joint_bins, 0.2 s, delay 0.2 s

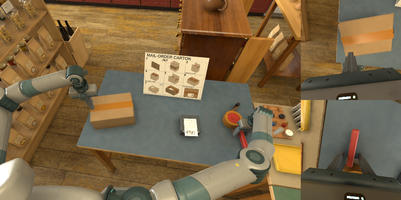R joints 75 75 -96 46 103 -71 149, 488 -835 20, 3 0 -100, -1 100 0, 60. L joints 89 23 -81 100 92 -99 -95, 581 55 202, -3 0 -100, 13 -99 0, 0. Torso joints 750. Base. Camera 59 -291 1029, 57 1 -82, 0 -100 -2

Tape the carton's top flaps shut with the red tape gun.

137 131 130 145 110 118 114 119 128 128 128 128 128 128 128 0 128 128 128 128
